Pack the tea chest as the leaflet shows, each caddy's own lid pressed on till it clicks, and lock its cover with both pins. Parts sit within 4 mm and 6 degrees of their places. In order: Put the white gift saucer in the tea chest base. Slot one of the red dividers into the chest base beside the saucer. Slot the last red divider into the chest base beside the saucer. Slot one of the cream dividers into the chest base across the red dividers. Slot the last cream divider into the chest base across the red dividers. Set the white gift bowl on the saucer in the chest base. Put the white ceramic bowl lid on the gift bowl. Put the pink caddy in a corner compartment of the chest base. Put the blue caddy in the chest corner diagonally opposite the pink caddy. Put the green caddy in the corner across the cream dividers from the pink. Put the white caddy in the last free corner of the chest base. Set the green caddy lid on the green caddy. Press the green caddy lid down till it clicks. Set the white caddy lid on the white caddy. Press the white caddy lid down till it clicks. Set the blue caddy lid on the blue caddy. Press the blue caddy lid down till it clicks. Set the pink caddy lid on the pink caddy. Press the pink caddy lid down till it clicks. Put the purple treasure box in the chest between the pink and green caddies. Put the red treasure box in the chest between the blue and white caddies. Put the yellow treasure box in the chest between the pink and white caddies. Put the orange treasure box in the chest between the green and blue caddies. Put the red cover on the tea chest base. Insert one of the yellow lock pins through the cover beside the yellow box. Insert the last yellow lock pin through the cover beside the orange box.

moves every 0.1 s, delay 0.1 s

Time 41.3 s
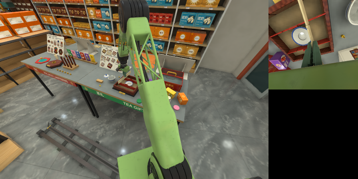C543 R475665470502600503414500550003e499518392 E484543

R499513500
R500508501500499500500
hold
hold
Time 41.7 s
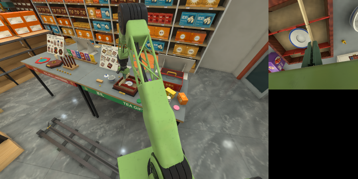C543 R474669470502600503412500547003e498520394 E484543

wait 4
R500501500
R500503499
R500505499
R500505500
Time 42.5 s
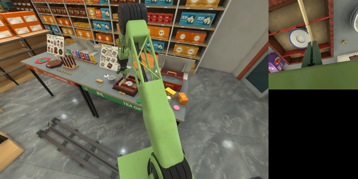C543 R474670470502600503412500547003e498521394 E484543

R500504500
R499503499
R499503498499499501500
R500504499498499501500
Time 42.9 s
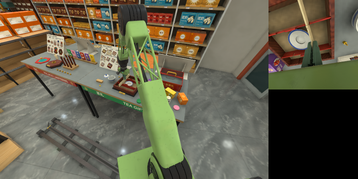C543 R474672469501600502411500546003e498522395 E484543

R501505500498500501500
R500506500499500501500
R500506500
R500506500
